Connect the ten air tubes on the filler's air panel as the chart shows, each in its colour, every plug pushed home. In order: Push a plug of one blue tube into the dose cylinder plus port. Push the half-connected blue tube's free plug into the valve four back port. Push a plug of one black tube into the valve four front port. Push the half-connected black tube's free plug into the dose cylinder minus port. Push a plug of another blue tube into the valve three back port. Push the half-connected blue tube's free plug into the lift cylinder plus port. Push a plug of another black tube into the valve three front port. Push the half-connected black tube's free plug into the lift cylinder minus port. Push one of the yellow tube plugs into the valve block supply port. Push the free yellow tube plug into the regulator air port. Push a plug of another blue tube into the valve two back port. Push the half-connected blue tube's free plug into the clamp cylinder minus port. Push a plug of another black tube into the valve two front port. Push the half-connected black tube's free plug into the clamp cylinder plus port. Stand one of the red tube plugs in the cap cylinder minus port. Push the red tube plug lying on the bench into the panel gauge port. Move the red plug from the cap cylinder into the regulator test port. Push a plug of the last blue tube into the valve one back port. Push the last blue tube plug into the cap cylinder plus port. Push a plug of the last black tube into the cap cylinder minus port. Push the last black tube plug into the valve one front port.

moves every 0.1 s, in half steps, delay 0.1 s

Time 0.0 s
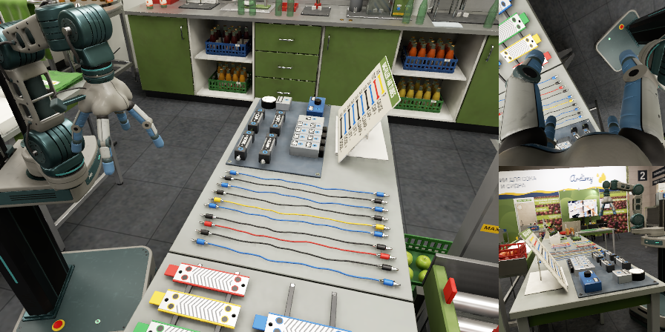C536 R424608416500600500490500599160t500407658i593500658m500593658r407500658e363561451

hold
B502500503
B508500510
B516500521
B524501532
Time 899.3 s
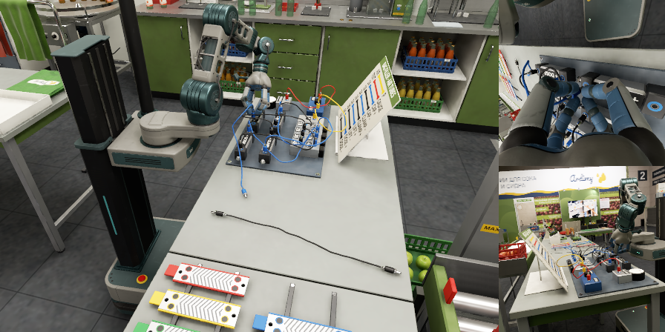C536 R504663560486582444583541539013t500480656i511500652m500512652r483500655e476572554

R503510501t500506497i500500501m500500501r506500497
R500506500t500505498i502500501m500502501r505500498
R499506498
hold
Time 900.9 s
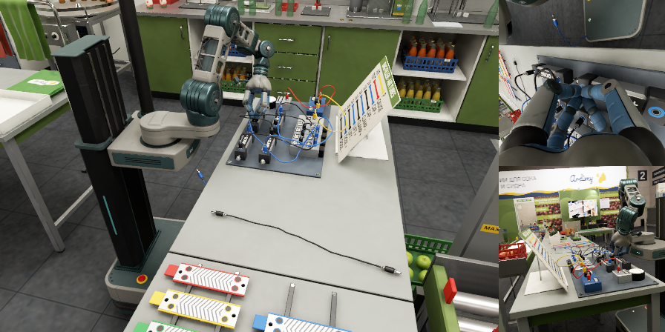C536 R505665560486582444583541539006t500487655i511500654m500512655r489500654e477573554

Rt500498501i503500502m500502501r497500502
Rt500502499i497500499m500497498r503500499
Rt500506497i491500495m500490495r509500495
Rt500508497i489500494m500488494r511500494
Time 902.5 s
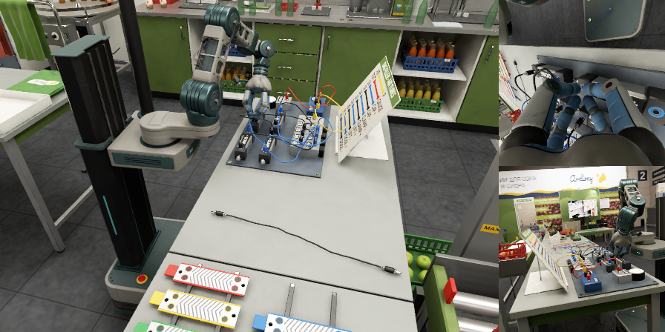C536 R505665560486582444583541539013t500484657i516500657m500516657r484500657e477573554

hold
hold
hold
hold
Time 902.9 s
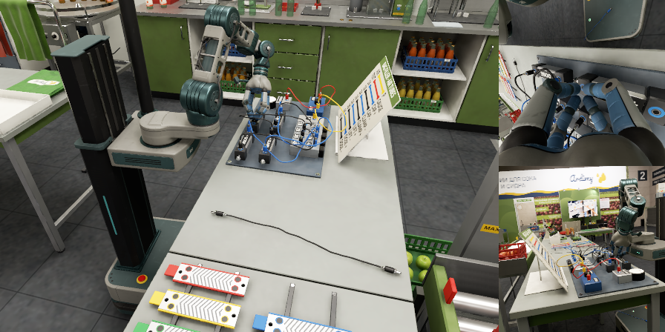C536 R505665560486582444583541539013t500484657i516500657m500516657r484500657e477573554

hold
hold
hold
hold
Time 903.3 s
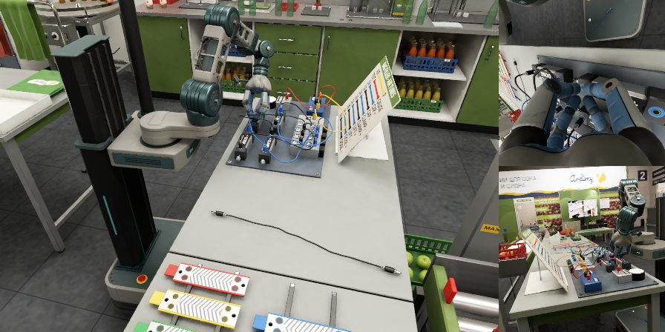C536 R505665560486582444583541539013t500484657i516500657m500516657r484500657e477573554

hold
hold
hold
hold
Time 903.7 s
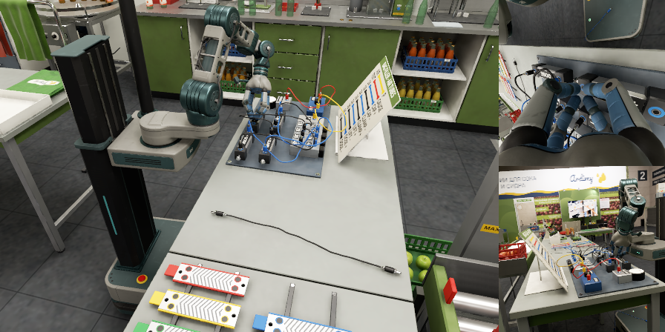C536 R505665560486582444583541539013t500484657i516500657m500516657r484500657e477573554

hold
hold
hold
hold
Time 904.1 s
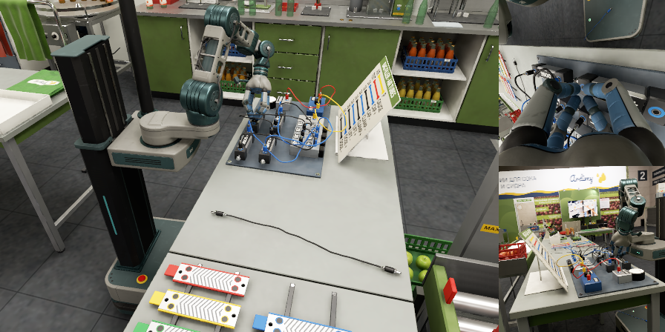C536 R505665560486582444583541539013t500484657i516500657m500516657r484500657e477573554

hold
hold
hold
hold
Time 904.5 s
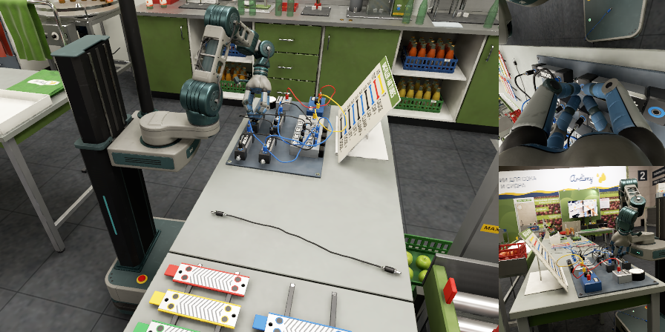C536 R505665560486582444583541539013t500484657i516500657m500516657r484500657e477573554

hold
hold
hold
hold
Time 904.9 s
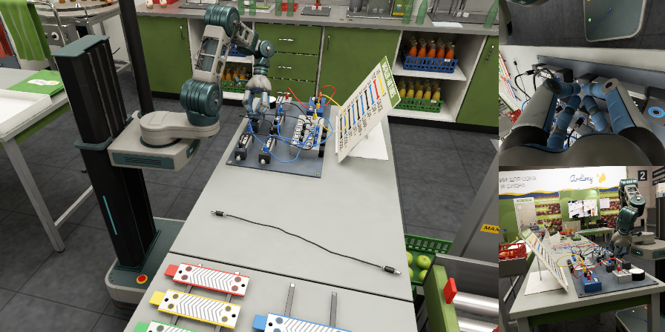C536 R505665560486582444583541539013t500484657i516500657m500516657r484500657e477573554

hold
hold
hold
hold
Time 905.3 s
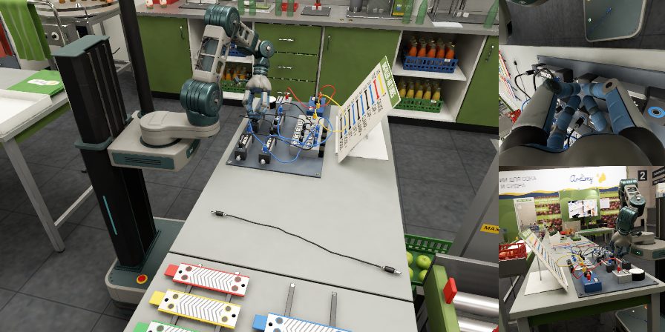C536 R505665560486582444583541539013t500484657i516500657m500516657r484500657e477573554

hold
hold
hold
hold
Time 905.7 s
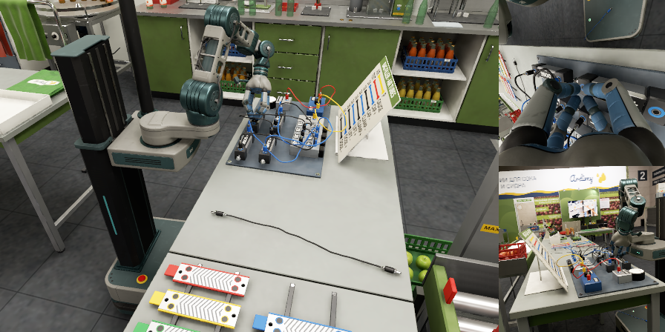C536 R505665560486582444583541539013t500484657i516500657m500516657r484500657e477573554

hold
hold
hold
hold
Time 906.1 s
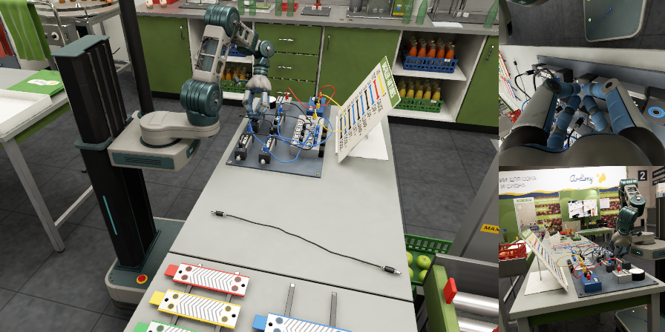C536 R505665560486582444583541539013t500484657i516500657m500516657r484500657e477573554

hold
hold
hold
hold
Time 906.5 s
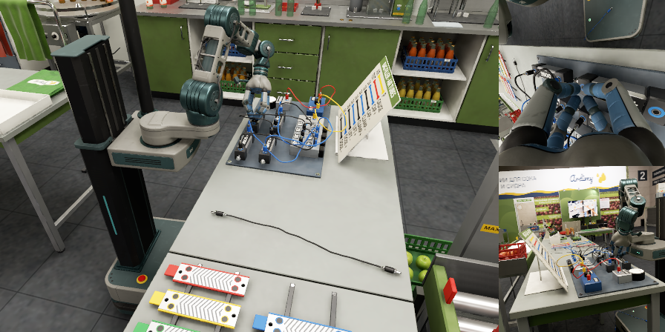C536 R505665560486582444583541539013t500484657i516500657m500516657r484500657e477573554

hold
hold
hold
hold
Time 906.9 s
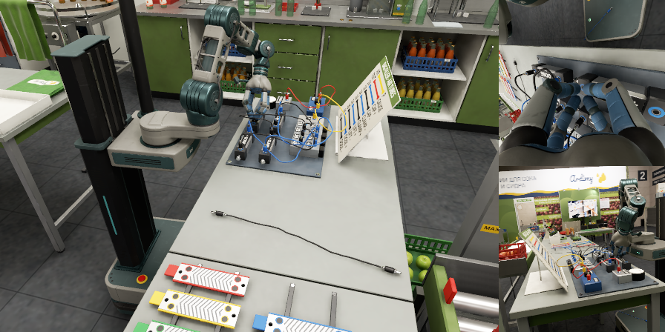C536 R505665560486582444583541539013t500484657i516500657m500516657r484500657e477573554

hold
hold
hold
hold
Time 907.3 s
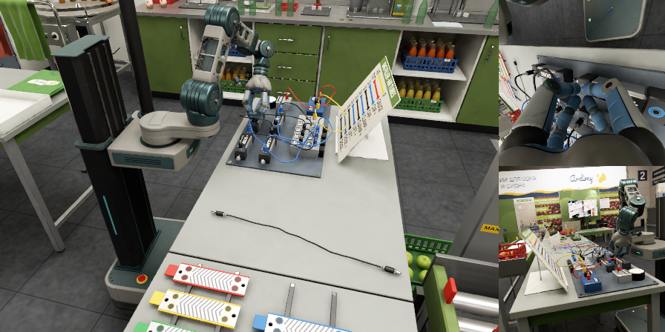C536 R505665560486582444583541539013t500484657i516500657m500516657r484500657e477573554

hold
hold
hold
hold
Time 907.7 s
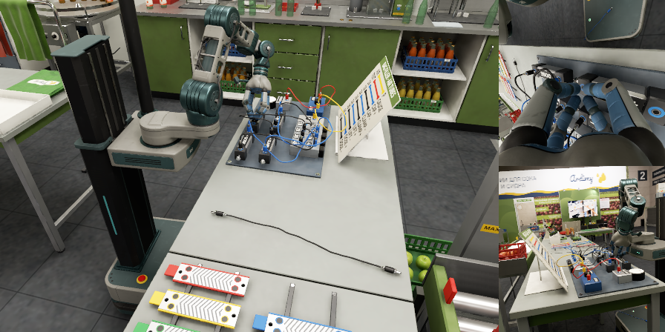C536 R505665560486582444583541539013t500484657i516500657m500516657r484500657e477573554

hold
hold
hold
hold
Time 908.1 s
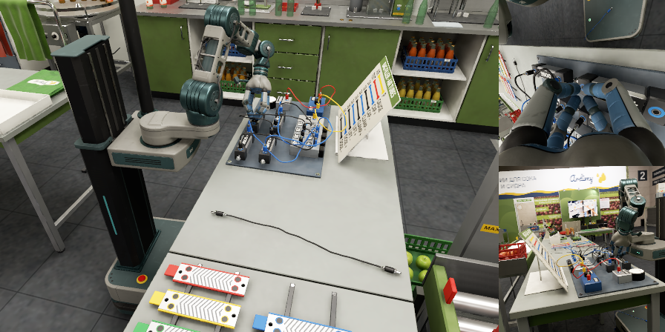C536 R505665560486582444583541539013t500484657i516500657m500516657r484500657e477573554

hold
hold
hold
hold
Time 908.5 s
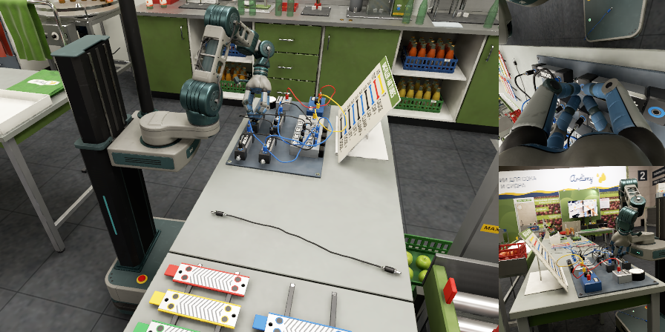C536 R505665560486582444583541539013t500484657i516500657m500516657r484500657e477573554

hold
hold
hold
hold
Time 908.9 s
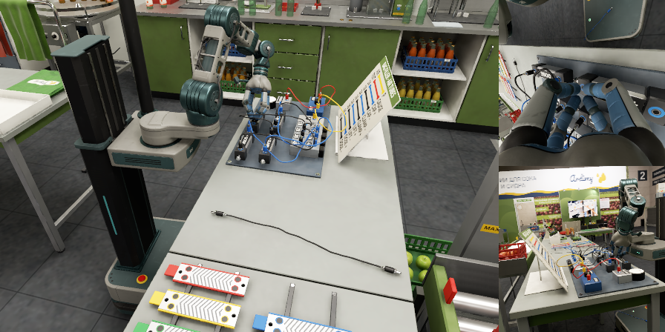C536 R505665560486582444583541539013t500484657i516500657m500516657r484500657e477573554

hold
hold
hold
hold
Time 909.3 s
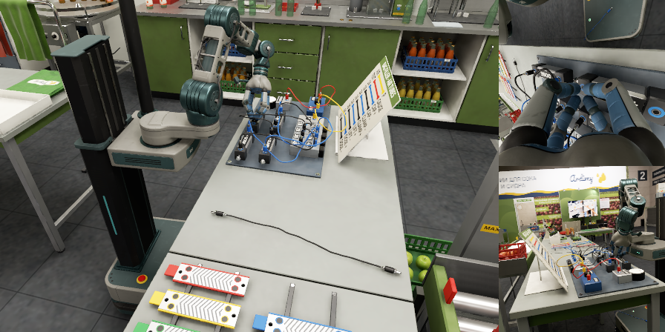C536 R505665560486582444583541539013t500484657i516500657m500516657r484500657e477573554

hold
R502484510504500498500
R504462518507500497500
R502450514514500496500
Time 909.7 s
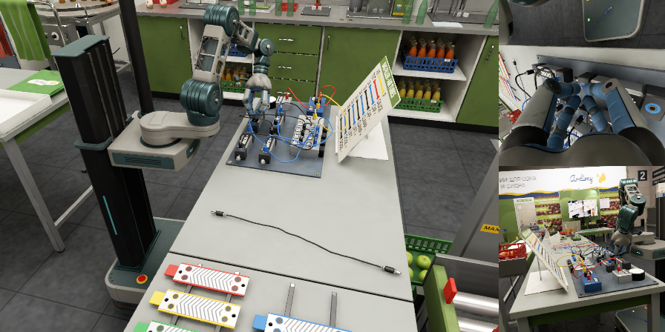C536 R505661562487583446583539540013t500484657i516500657m500516657r484500657e476572553

R501468506
R499488498
R500500500500500500500
hold
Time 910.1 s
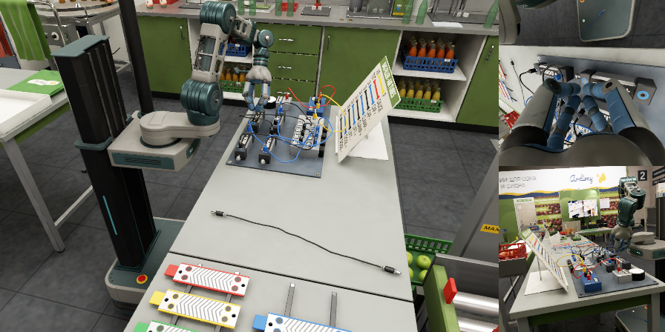C536 R505657563488586450583536542013t500484657i516500657m500516657r484500657e474569550

R499500498
hold
R500500500
E504500
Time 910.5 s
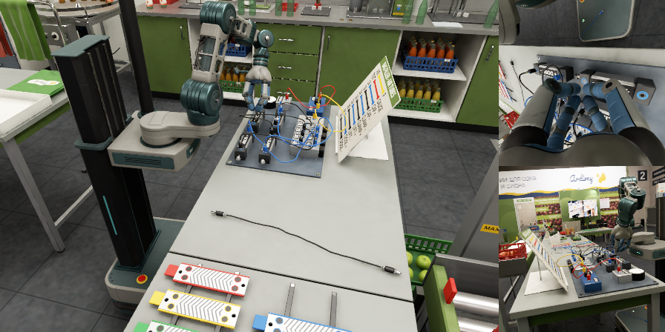C536 R505657563488586450583536542013t500484657i516500657m500516657r484500657e474569550

E517500
E537500
E560500
E582499
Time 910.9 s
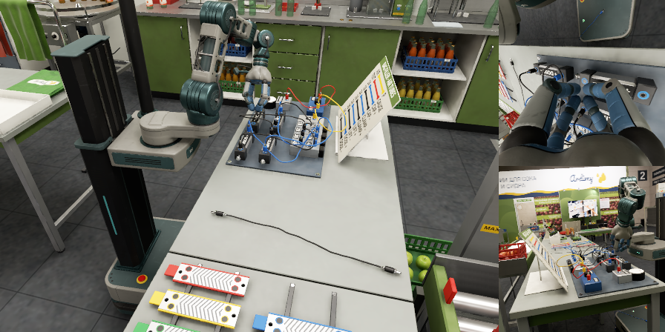C536 R505657563488586450583536542013t500484657i516500657m500516657r484500657e474569550

E604499
E623498
E640498
E655498
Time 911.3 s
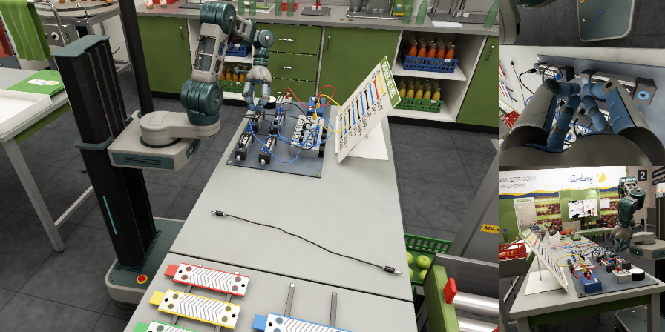C536 R505657563488586450583536542013t500484657i516500657m500516657r484500657e474569550

E666498
E674498
E679498
E681498
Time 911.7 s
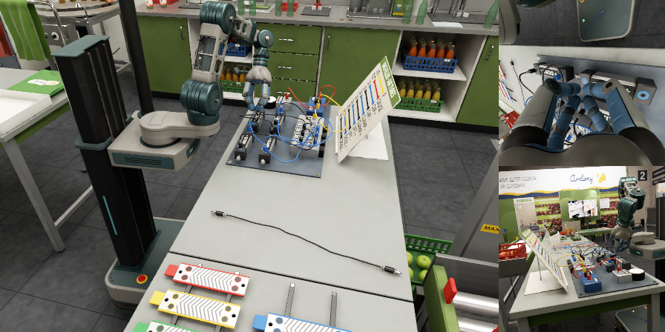C536 R505657563488586450583536542013t500484657i516500657m500516657r484500657e474569550

E679498
E673498
E664498
E652498
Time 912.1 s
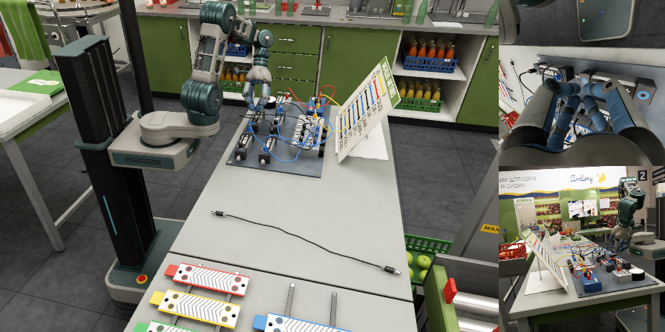C536 R505657563488586450583536542013t500484657i516500657m500516657r484500657e474569550

E637499
E619499
E600499
E578499
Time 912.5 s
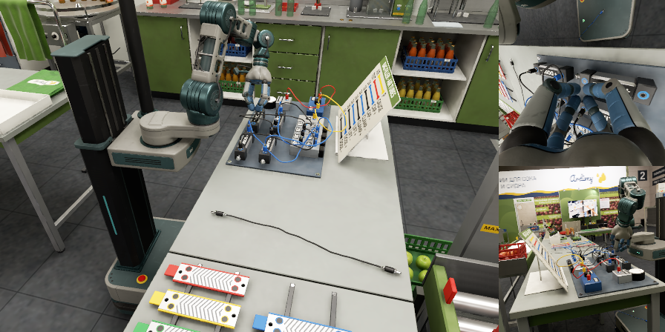C536 R505657563488586450583536542013t500484657i516500657m500516657r484500657e474569550

E555499
hold
hold
hold
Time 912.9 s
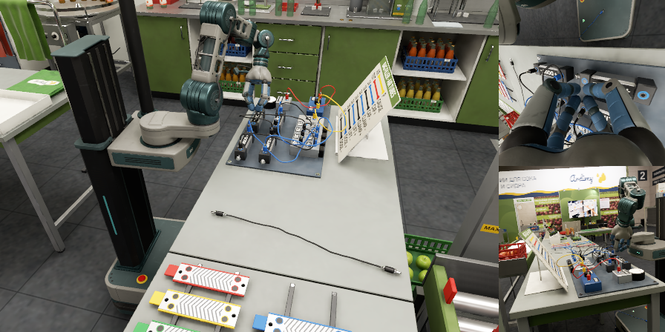C536 R505657563488586450583536542013t500484657i516500657m500516657r484500657e474569550

hold
hold
hold
hold
hold
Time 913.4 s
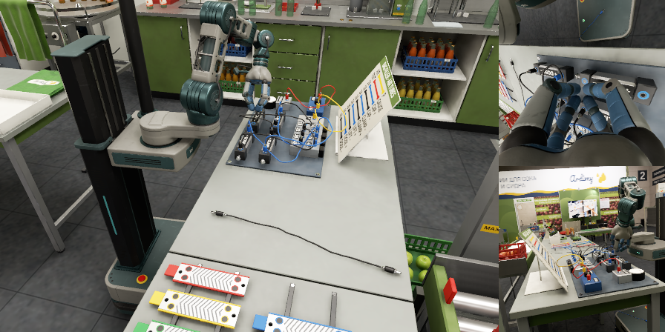C536 R505657563488586450583536542013t500484657i516500657m500516657r484500657e474569550

hold
hold
R500478500506500498500t500496500i504500500m500504500r496500500
R500456500515500497500t500490500i510500500m500510500r490500500
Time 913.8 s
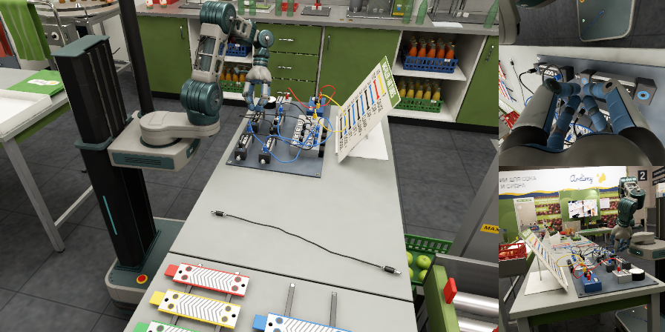C536 R505657563488586451583536542014t500484657i516500657m500516657r484500657e474569548

R496436491531502492500
R495426476543506488500
R492422451551512485500
R487426433552522483500
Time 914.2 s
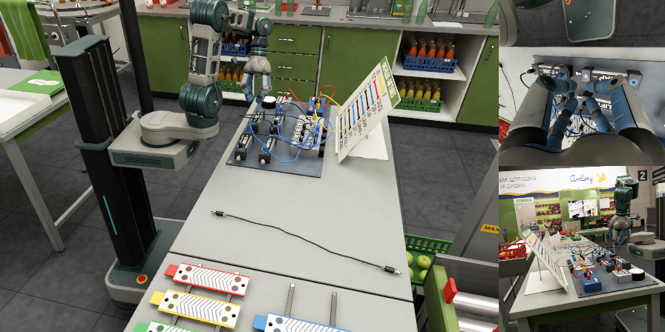C536 R505643560493596474587519546032t500474657i525500657m500525657r475500657e464562520

R480434418543536484500
R479444409531550488500
R483458408520558490500
R483470408514562492500
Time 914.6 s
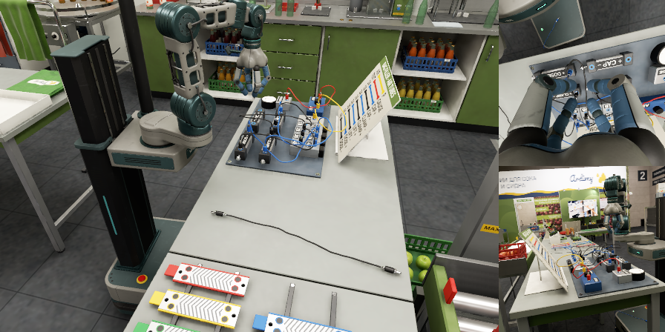C536 R501631543502600502598498521033t500474657i526500657m500526657r474500657e443562493

R482478407510564493500
R481484408505562494500
R482488410504562495500
R482492410502562496500
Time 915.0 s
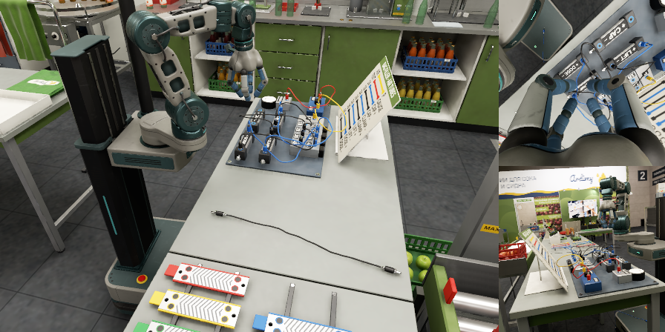C536 R498626524510599506596492475033t500474657i526500657m500526657r474500657e427566484

R481494408500562497500e448514479
R479494409499562498500e458512479
R478494408500562500500e465506486
R478496408498562501500e473502490
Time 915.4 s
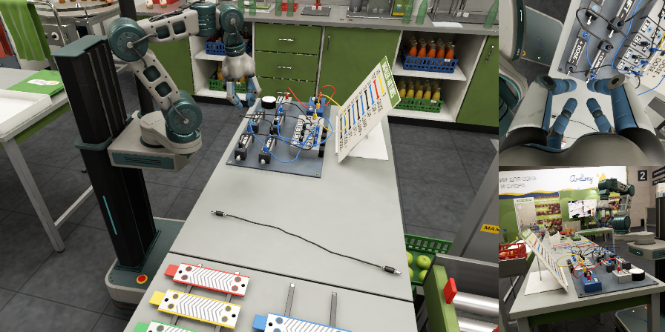C536 R494624504514599502575491434033t500474657i526500657m500526657r474500657e415568481

R478498405498564501500
R480500406498564501500
R480502406497562500500
R478504405498562501500
